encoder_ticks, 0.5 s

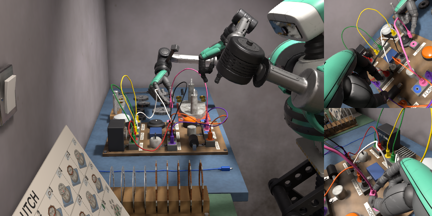R joints 79 67 -61 75 133 -85 -20, 506 -303 104, -47 52 -72, 75 66 -2, 1, tips 16 34 124, 17 58 125, 7 44 66, -10 42 59, -22 41 53. L joints 123 10 -76 111 79 -94 84, 367 -128 228, 0 -3 -100, -95 30 -1, 11, tips 15 -28 124, 16 -66 125, 6 -44 74, -10 -40 66, -21 -39 60. Torso joints 191. Base. Camera 514 1379 591, 1 -96 -29, -100 -1 -2
2943,2813,1352,2900,3562,1086,1818,1,16,34,124,17,58,125,7,44,66,-10,42,59,-22,41,53,3446,2158,1183,3307,2949,982,3009,11,15,-28,124,16,-66,125,6,-44,74,-10,-40,66,-21,-39,60,191,0,0,2048

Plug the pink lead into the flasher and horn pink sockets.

2897,2810,1348,2906,3559,1130,1785,0,16,39,123,17,53,124,7,44,66,-10,42,59,-21,41,53,3455,2133,1138,3316,2938,934,3036,11,15,-28,124,15,-66,125,6,-44,74,-10,-40,66,-21,-39,60,191,0,0,2048
